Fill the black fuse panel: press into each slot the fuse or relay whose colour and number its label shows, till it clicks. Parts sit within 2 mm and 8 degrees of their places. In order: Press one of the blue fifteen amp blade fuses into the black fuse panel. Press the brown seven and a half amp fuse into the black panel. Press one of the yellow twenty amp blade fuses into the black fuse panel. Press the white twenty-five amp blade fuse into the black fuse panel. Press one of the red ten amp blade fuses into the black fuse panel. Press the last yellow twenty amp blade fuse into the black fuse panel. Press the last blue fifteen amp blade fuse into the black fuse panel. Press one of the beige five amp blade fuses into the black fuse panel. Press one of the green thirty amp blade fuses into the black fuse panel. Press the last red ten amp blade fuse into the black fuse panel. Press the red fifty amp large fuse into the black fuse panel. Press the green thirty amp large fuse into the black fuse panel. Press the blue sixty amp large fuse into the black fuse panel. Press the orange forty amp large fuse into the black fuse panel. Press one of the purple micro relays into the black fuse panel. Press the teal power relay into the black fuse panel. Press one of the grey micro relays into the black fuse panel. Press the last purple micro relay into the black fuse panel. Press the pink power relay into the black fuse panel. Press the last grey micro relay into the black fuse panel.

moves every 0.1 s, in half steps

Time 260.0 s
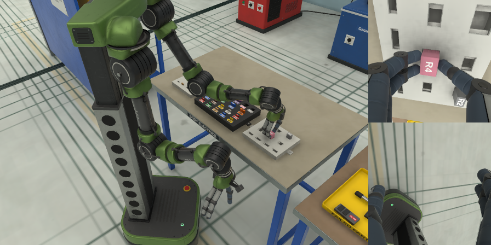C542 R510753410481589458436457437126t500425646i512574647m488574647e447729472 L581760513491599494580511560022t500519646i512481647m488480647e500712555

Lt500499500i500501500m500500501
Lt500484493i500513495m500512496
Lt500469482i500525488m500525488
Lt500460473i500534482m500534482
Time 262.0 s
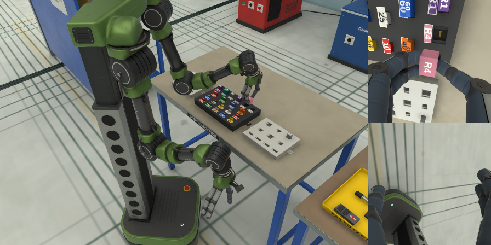C542 R510753411481589458435457437126t500425646i512574647m488574647e447729472 L562746567489599491579515559017t500516643i512482646m488482646e480726579

L477544559
L489540526
hold
hold
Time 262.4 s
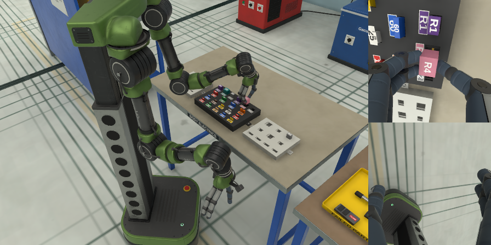C542 R510753411481589458436457437126t500425646i512574647m488574647e447729472 L560752572488599491579515559017t500516643i512482646m488482646e475727581

hold
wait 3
L498500500t500464477i500535481m500534481
L498500498
hold
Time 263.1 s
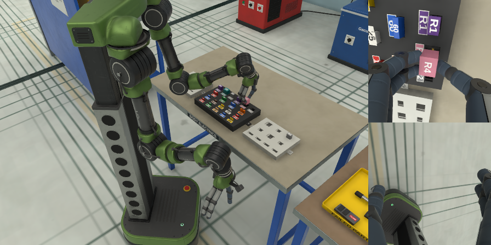C542 R510753411481589458436457437126t500425646i512574647m488574647e447729472 L560752572488599492579514559017t500516644i512482646m488482646e474727581

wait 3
L498502502
L498508502
L498514502
L498522502
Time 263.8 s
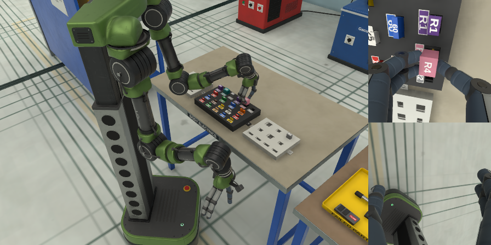C542 R510753411481589458436457437126t500425646i512574647m488574647e447729472 L560754572488599492579514559017t500516644i512482646m488482646e474727581

L498530502
L496536501
L494540501
L492542500500500502500
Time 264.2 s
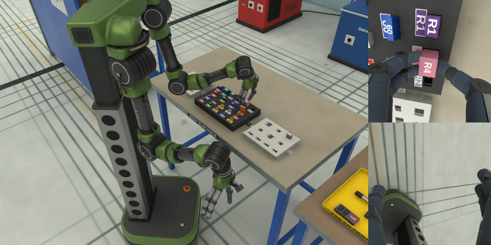C542 R510753411481589458435457437126t500425646i512574647m488574647e447729472 L561757572489599492579514559016t500515643i512482646m488481646e473727582

L492544500t500463475i500534482m500533483
L492542500
hold
hold
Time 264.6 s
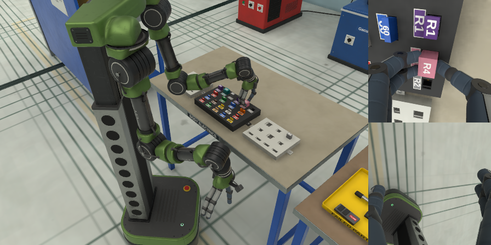C542 R510753411481589458435457437126t500425646i512574647m488574647e447729472 L561758572489599491579514560016t500515642i512481645m488481645e473727582

hold
L494522501t500480491i500518494m500518494
L496512501t500499500i500501500m500501500
L498504502t500501500i500499500m500499500
L498494500t500502500i500498500m500498500
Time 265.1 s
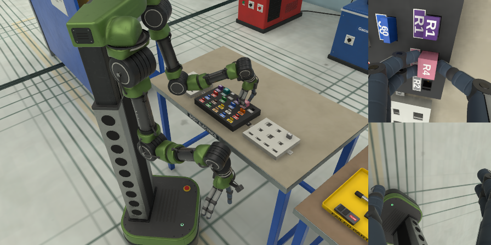C542 R510753411481589458436456437126t500425646i512574647m488574647e447729472 L561759572488599491579515560021t500517642i512479646m488479646e473728582

L498468500t500502500i500498500m500498500
L501446494t500502500
L518438471500500498500
L538446442501500496500
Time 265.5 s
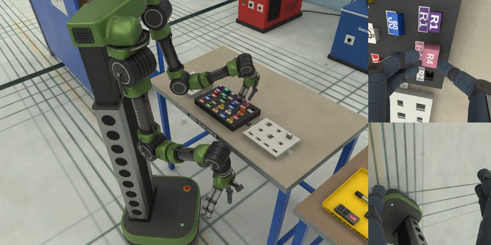C542 R510753411481589458435457437126t500425646i512574647m488574647e447729472 L562752570488599492579514560024t500519642i512478646m488477646e475727581

L560464410503500496500t500503501i500498500m500499500
L574484390503500496500t500505502m500498500
L580496377503500496500t500505503i500498501m500498501
L583500373503500494500t500504502
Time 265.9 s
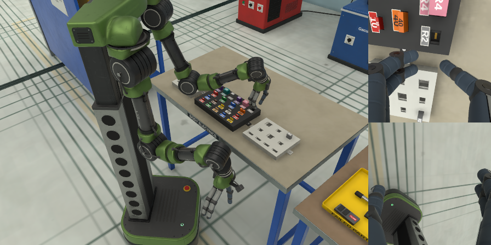C542 R510753411481589458436456437126t500425646i512574647m488574647e447729472 L573749554490599493579512560031t500524645i512476646m488476646e487723575

L584502371t500503501
L584502371
L584504371
L584504371
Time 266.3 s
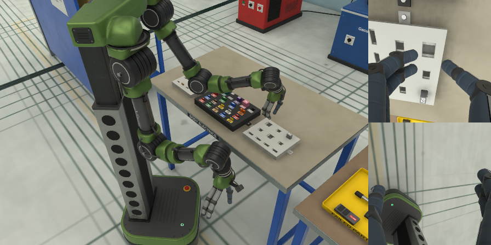C542 R510753411481589458436457437126t500425646i512574647m488574647e447729472 L586750533491599494579511560033t500526645i512475647m488475647e500715564

L584504371
L581506375
L569518393
L555536415
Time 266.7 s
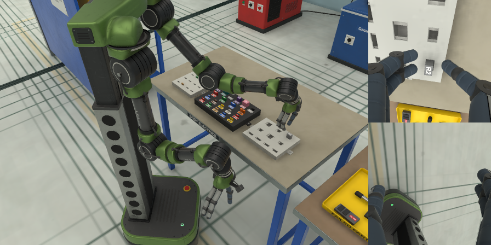C542 R510753410481589458436457437126t500425646i512574647m488574647e447729472 L599752514491599495579511560033t500526645i512475647m488475647e514701552

L534550448
L517554475
L505540493
hold
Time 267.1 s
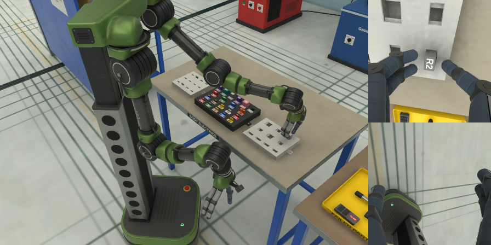C542 R510753410481589458436457437126t500425646i512574647m488574647e447729472 L602759509491599494579510560033t500526645i512475647m488475647e519693547

L498508502
hold
hold
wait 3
L497498504
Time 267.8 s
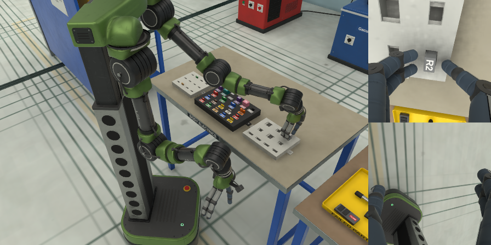C542 R510753410481589458436457437126t500425646i512574647m488574647e447729472 L602760509492599494579510560033t500526645i512475647m488475647e519693547

L497496506
hold
hold
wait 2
L498500502
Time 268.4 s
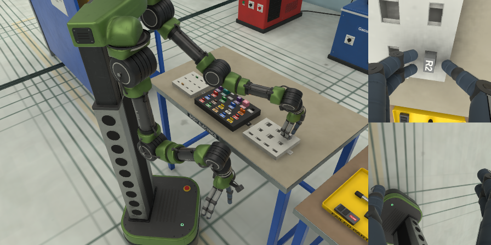C542 R510753410481589458436457437126t500425646i512574647m488574647e447729472 L602760510492599494579510560033t500526645i512475647m488475647e519694547

L498502502t500496500i500505500m500505500
hold
Lt500495500i500506500m500505500
Lt500495500i500506500m500505500
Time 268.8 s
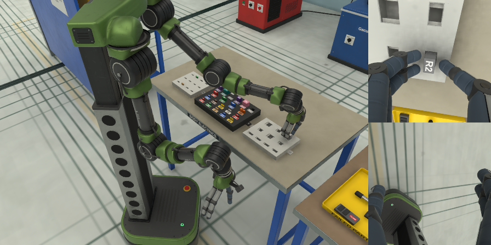C542 R510753410481589458436457437126t500425646i512574647m488574647e447729472 L602760509491599494579510560024t500521645i512481647m488480647e519693547

Lt500496500i500506500m500505500
Lt500495500i500506500m500505500
Lt500496500i500506500m500506500
Lt500496500i500506500m500506500
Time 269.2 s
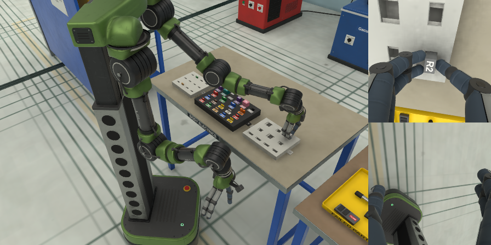C542 R510753410481589458436457437126t500425646i512574647m488574647e447729472 L602760509492599494579510560014t500517645i512486647m488485647e519693547

Lt500501500i500501499m500506499
Lt500492497i500507497m500506497
Lt500475487i500520490m500518491
Lt500462475i500530483m500528484
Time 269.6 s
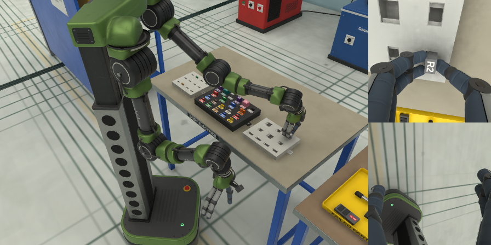C542 R510753410481589458436457437126t500425646i512574647m488574647e447729472 L602761509491599494579510560009t500515644i512488646m488488646e519693547

L497494504t500461472i500533481m500531482
L497476504i500533480m500532481
L497454506t500464475
L492430511
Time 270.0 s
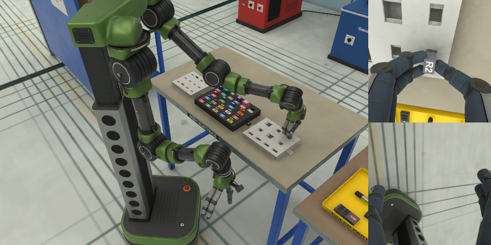C542 R510753410481589458436457437126t500425646i512574647m488574647e447729472 L602757510492599494580510560008t500513643i512488646m488488646e518694547

L483418525
L463430556498500502500
L442452589497500504500
L423476616497500506500
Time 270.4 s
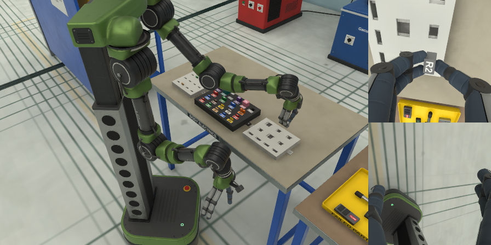C542 R510753410481589459436457437126t500425646i512574647m488574647e447729472 L597747518491599493579511560008t500513643i512488646m488488646e514701552

L414488628497500507500
L411494634497500507500
L409498633497500507500
L409500633
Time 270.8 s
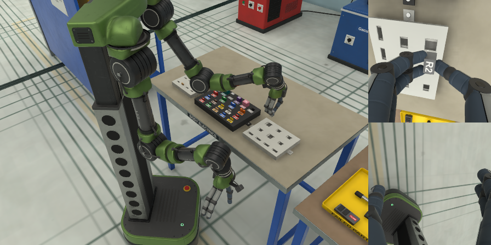C542 R510753411481589458436457437126t500425646i512574647m488574647e447729472 L584746538488599491579515560008t500513643i512488646m488488646e502714564

L409500633
L412506630
L418514621
L440532588
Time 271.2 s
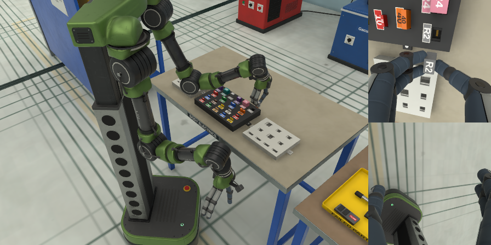C542 R510753411481589458435457437126t500425646i512574647m488574647e447729472 L571747558487599490579516560008t500513643i512488646m488488646e489722574

L464544552
L483540523
hold
L498510502
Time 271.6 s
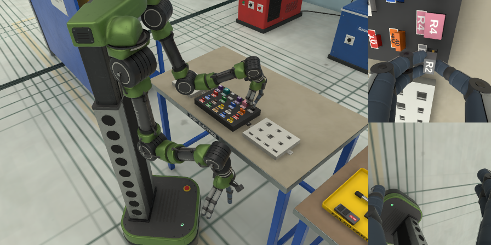C542 R510753411481589458436457437126t500425646i512574647m488574647e447729472 L568753562487599491579516559008t500513643i512488646m488488646e483725578

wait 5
L500500500
Lt500465477i500534480m500533480
hold
L498498500
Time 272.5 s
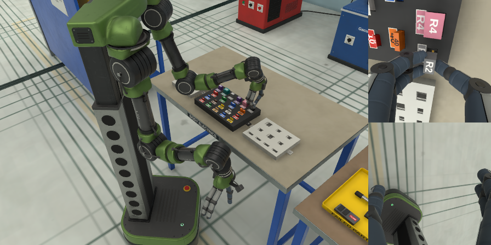C542 R510753411481589458436457437126t500425646i512574647m488574647e447729472 L568753562487599491579516560008t500513643i512488646m488488646e483725578

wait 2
L496498499501500496500
L494500499503498493500
L494506499503498493500
L494514499
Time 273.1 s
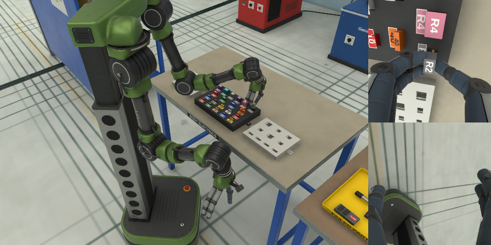C542 R510753411481589458436457437126t500425646i512574647m488574647e447729472 L568753562489599492579514560008t500513643i512488646m488488646e482725578

L496524499
L496530501
L496536501
L493538503
